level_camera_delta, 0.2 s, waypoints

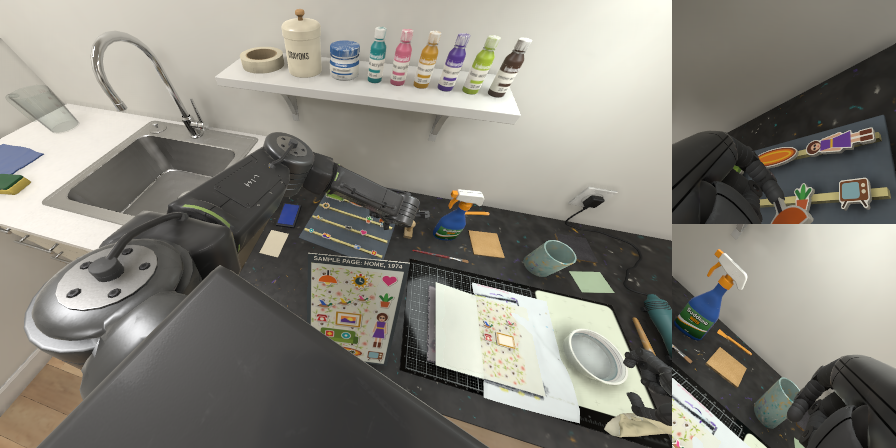R 492 463 7, 7 96 29, 24 -30 92, 22, tips 14 15 90, 14 63 92, 6 37 62, -8 34 55, -18 33 50. L 151 598 439, 0 100 0, 21 0 -98, 16, tips 14 -19 91, 14 -58 92, 5 -38 53, -9 -35 47, -18 -35 43. Base. Head 31 54. Camera 697, 0 81 58, 100 0 0

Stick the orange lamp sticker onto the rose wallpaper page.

R500500500500500500501t500500500i500500500m500500500r500500500l500500500 L500500499500500500485t500495498i501508497m500500500r500500500l500501501 B500500499 E500500
